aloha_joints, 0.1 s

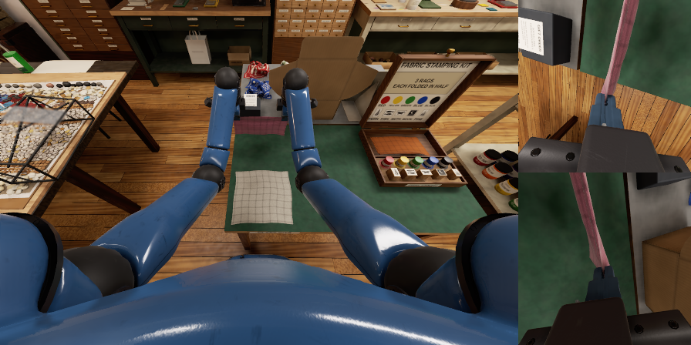R joints -10 46 81 -4 -107 -81, 713 -114 978, 35 0 -94, 94 -1 35, 3. L joints -12 47 80 -4 -106 -80, 713 100 980, 35 0 -94, -94 0 -35, 3. Torso joints 587. Base. Head 0 58. Camera 99 0 1498, 53 0 -85, 0 -100 0
[-0.204, 0.817, 1.394, -0.070, -1.856, -1.403, 0.03, -0.180, 0.806, 1.407, -0.062, -1.861, -1.409, 0.03, 0.587, 0.000, 0.000, 0.000, 0.001, 1.012]

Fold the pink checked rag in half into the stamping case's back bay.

[-0.203, 0.814, 1.416, -0.078, -1.852, -1.400, 0.00, -0.183, 0.808, 1.422, -0.068, -1.855, -1.409, 0.01, 0.587, 0.000, 0.000, 0.000, 0.004, 1.012]
